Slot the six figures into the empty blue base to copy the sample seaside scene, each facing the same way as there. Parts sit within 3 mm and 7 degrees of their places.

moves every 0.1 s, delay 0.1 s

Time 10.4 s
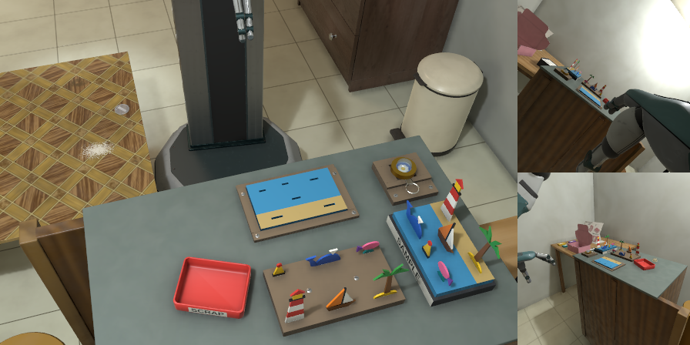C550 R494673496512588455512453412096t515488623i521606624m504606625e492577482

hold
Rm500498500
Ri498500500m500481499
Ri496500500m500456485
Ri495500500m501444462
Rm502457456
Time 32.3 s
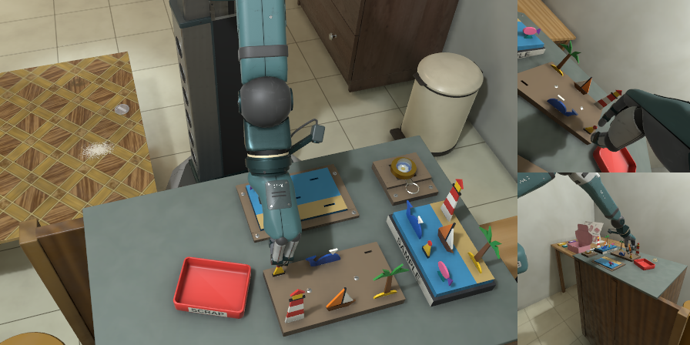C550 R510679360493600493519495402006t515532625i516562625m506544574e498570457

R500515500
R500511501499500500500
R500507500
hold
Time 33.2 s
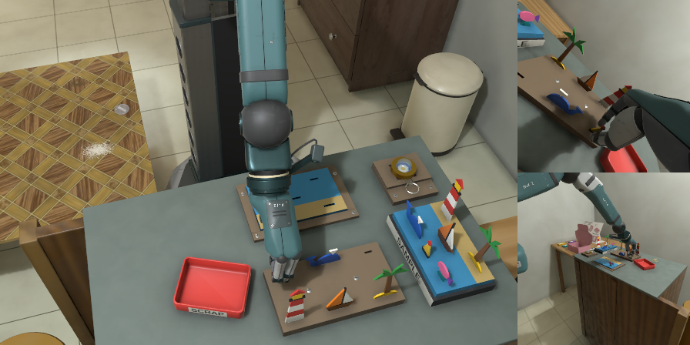C550 R510686358493599492519494402003t515534625i516560625m506544574e498576454

Rt500506500i501495500
Rt500505500i501495500
Rt500500499i501495500
R500498500t500502499i500496500
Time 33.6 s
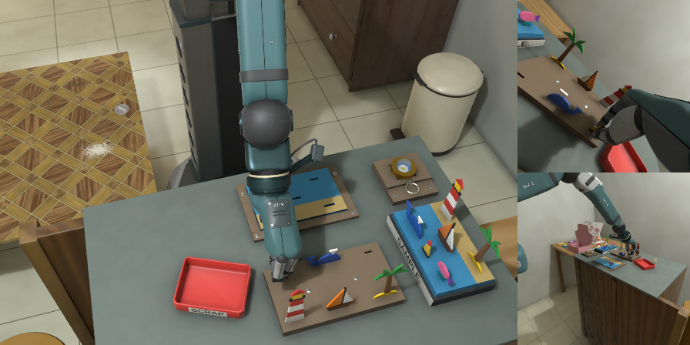C550 R510686358493599492519494402000t515539625i517555626m506544574e498576454

R500494500t500507498i500497499m500500499
R500490502t500509498i500497498m500500497
R501487506i501496498
R501488516m500500497
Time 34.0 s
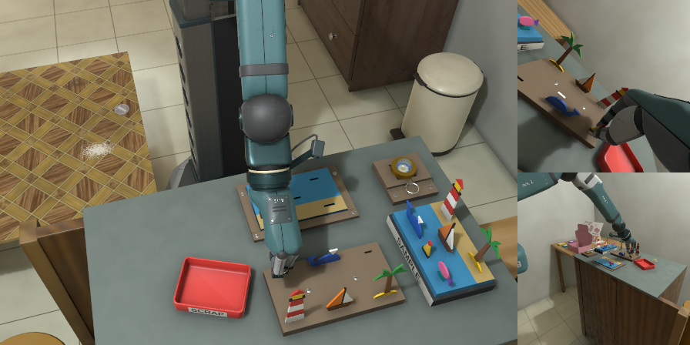C550 R510683359493599492519494402000t515541624i516555626m506544572e498574455

R502489528t501505499m500500497
R502492540501500499500m500500497
R503494547
R503497550501501498500
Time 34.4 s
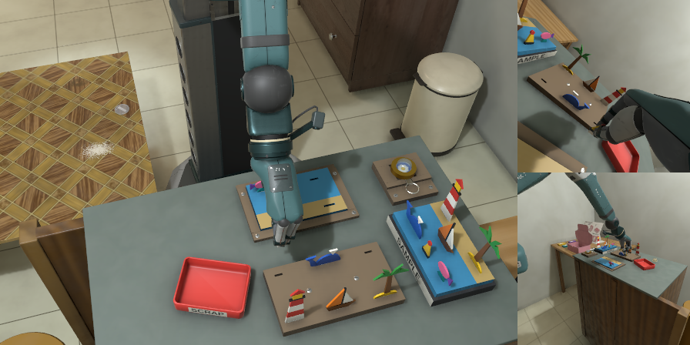C550 R511679372494600492519494402000t515541625i516555626m506544569e498565461

R503499551501501498500
R503500549
R503500545501500499500
R503502539501500499500
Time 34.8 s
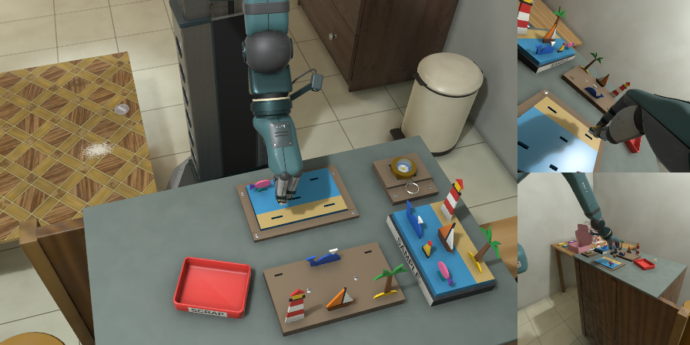C550 R512678392497600493518493402000t515541625i516555626m506544568e499554470

R503504533
R502506523
R501508514501500500500
R501508507
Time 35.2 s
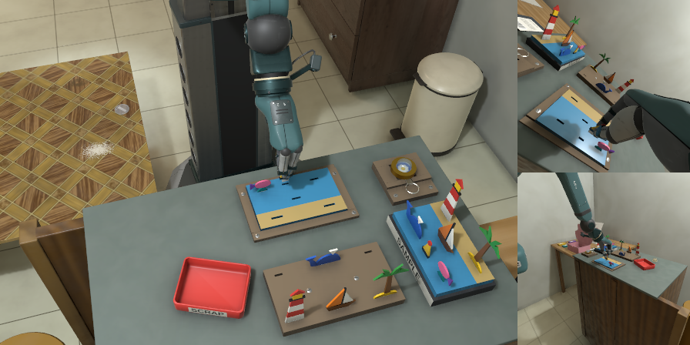C550 R513680405498600493518494402000t515541625i516555626m506544568e499550475

R501507502
R501504500
R500502500500500500500
hold
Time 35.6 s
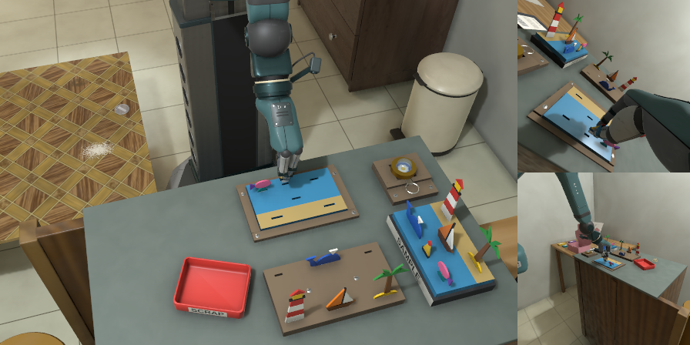C550 R514682406498600494519494402000t515541625i516555626m506544568e500552473

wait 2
R500502502498500500500
R500505504497500499500
R500505503
R500503501
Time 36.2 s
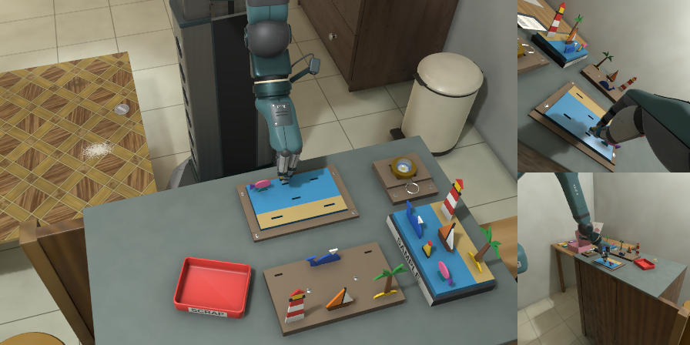C550 R514683406499600491518492402000t515541625i516555626m506544568e500552473

R500502500
R500502500
R500503500
R500503500
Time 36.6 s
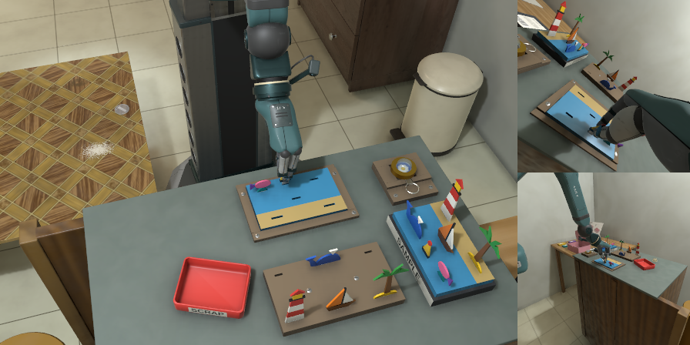C550 R514685407499600491518491402000t515541625i516555626m506544568e500553472

hold
hold
hold
R500501500
R500503500499500500500
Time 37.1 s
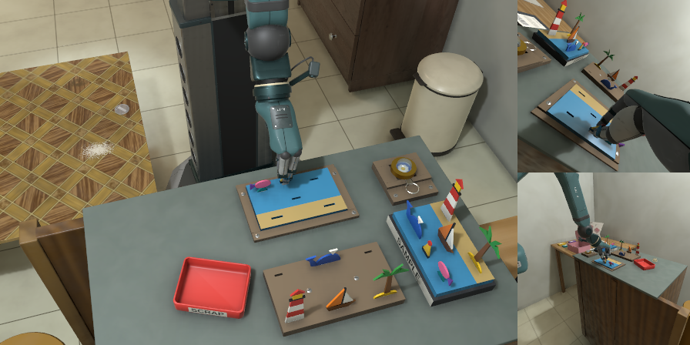C550 R514685407499600491518491402000t515541625i516555626m506544568e500554471

R501504500
R501504500
hold
hold
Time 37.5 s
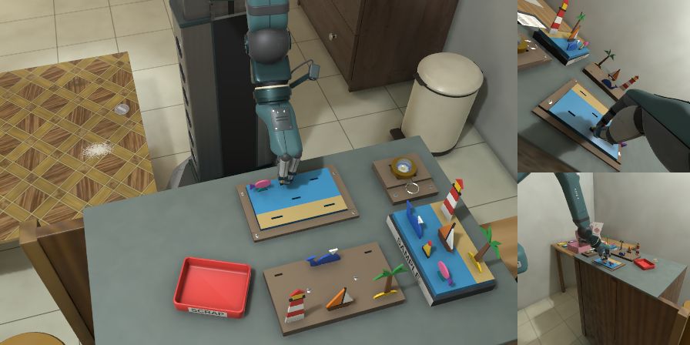C550 R514687407499600490518490402000t515541625i516555626m506544568e501555470

R500501501
hold
Rt501503499i501495498m500500499
Rt500501500i500498500
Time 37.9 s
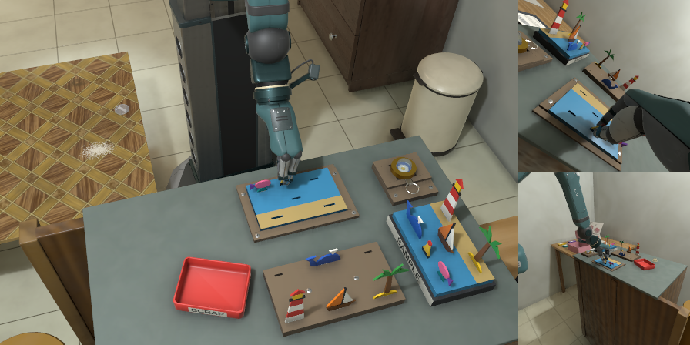C550 R514687407499600490518490402000t515541625i516555626m506544568e501555470

Rt500499500i500501500m500500501
Rt500497500i500503500m500500501
Rt500495500i499505500
Rt500490499i499508499m500500502
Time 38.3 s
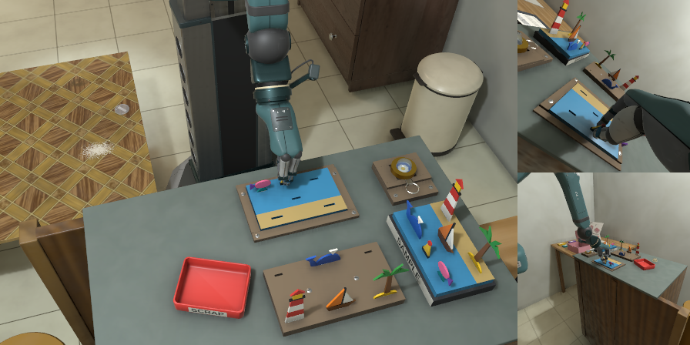C550 R514687407499600490519491402000t515539625i516557626m506544569e501555470

Rt500493500i499505500
Ri499502500m500500502
R500498500t500499500m500500502
R500493500i500499500m500500502
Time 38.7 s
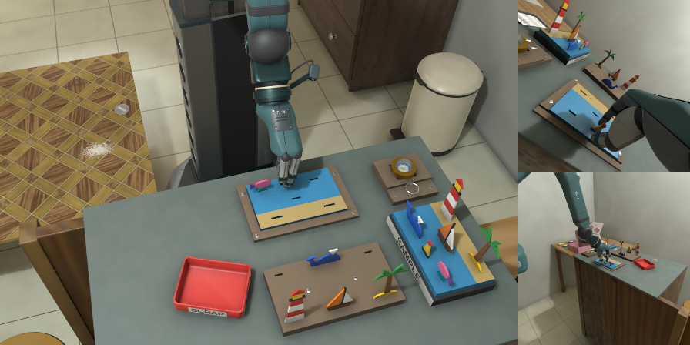C550 R514687407499600490519491402006t515532625i515563626m506544571e501555470

R500486499m500500502
R501481497m500500502
R503479492500501499500
R508483479501501499500
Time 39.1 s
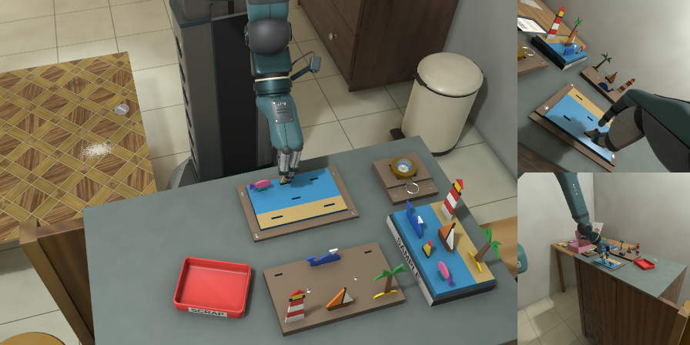C550 R514681406499600490518491402006t515532624i515562626m507544573e500552473

R512488465502501498500m500500501
R515493455502501498500
R516496452502502498500
R517498452501502497500
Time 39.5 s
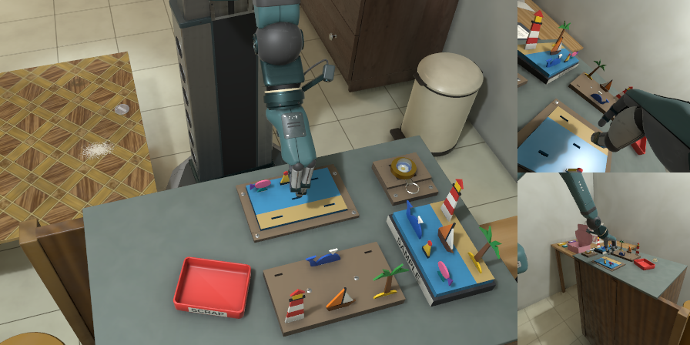C550 R519676391502600493516493402006t515532624i515562626m507544574e501553472

R517499453501502497500
R516501454501502497500
R515503458501502498500
R512509468
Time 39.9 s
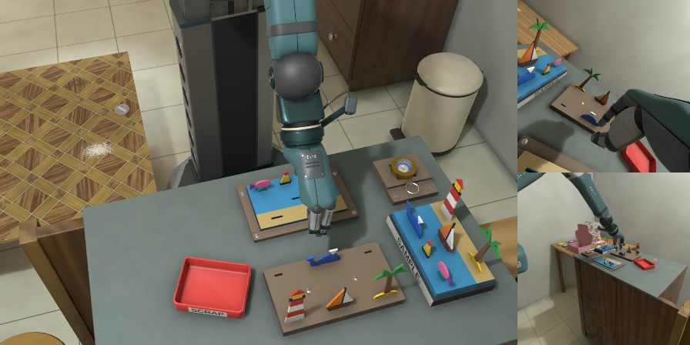C550 R526676371505600495513495401006t515532624i515562626m507544574e504562464

R508515479500501499500
R503517489
R501516496
R500513500
